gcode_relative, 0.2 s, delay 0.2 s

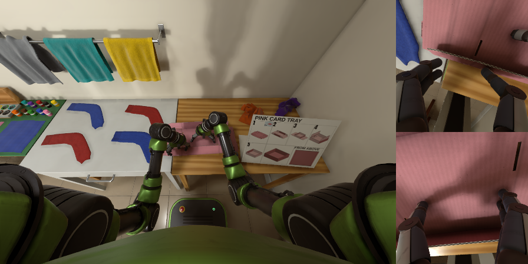R 518 -33 16, 1 -1 -100, 2 -100 1, 126, tips 0 -75 145, 12 74 147, -12 74 147. L 425 116 57, -3 9 -100, 26 -96 -10, 73, tips 0 45 145, 12 -44 147, -12 -45 147. Base. Head 0 57. Camera 100 1 770, 54 0 -84, 0 -100 0

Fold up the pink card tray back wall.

T1 G91 G1 X0.0 Y0.0 Z0.0 A0.0 B0.0 C0.0 S116.5
T2 G91 G1 X-13.8 Y15.8 Z-4.7 A0.3 B-0.1 C-0.7 S74.6
